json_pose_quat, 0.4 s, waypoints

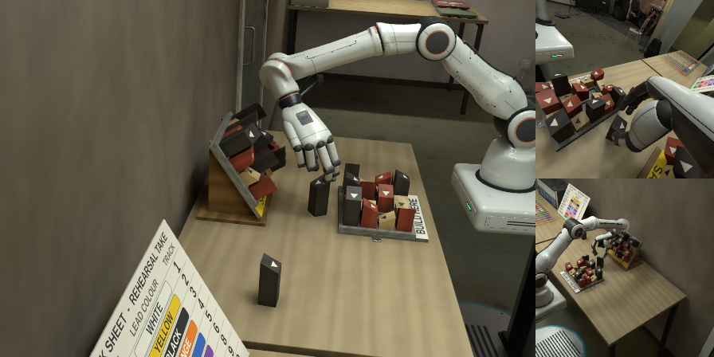R 603 104 132, -23 -12 -97, -45 89 0, 54, tips 21 29 177, 34 104 178, 9 104 178, -14 57 94, -30 55 85. Base. Camera 724 1580 814, 1 -90 -44, -100 -4 6
{"arm": {"position": [0.603, 0.104, 0.132], "rotation": [0.127, 0.229, -0.964, 0.033], "gripper": 0.054, "thumb": [0.021, 0.029, 0.177], "index": [0.034, 0.104, 0.178], "middle": [0.009, 0.104, 0.178], "ring": [-0.014, 0.057, 0.094], "little": [-0.030, 0.055, 0.085]}, "base": [0.000, 0.000, 0.000]}

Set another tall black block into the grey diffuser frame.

{"arm": {"position": [0.603, 0.104, 0.117], "thumb": [0.022, 0.029, 0.177], "ring": [-0.014, 0.057, 0.093]}}
